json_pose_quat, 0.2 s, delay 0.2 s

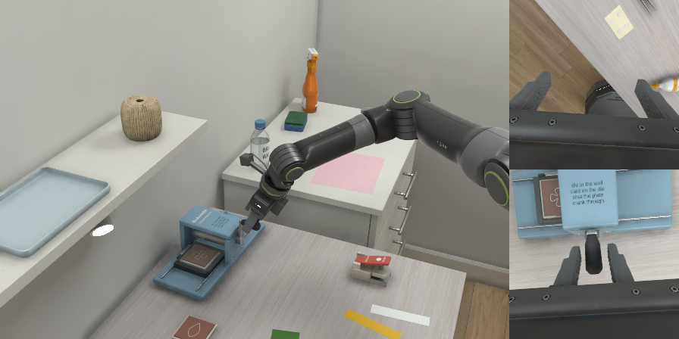R 400 -683 135, 29 -31 -91, -74 -67 0, 34. L 641 234 136, 0 0 -100, 0 -100 0, 110. Camera 811 398 955, -31 -81 -50, -93 36 0
{"right": {"position": [0.400, -0.683, 0.135], "rotation": [0.086, 0.893, -0.394, 0.199], "gripper": 0.034}, "left": {"position": [0.641, 0.234, 0.136], "rotation": [0.001, -1.000, 0.000, 0.001], "gripper": 0.110}}

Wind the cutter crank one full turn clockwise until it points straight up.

{"right": {"position": [0.399, -0.681, 0.141], "rotation": [0.090, 0.894, -0.393, 0.194], "gripper": 0.074}, "left": {"rotation": [0.001, -1.000, 0.000, 0.000]}}
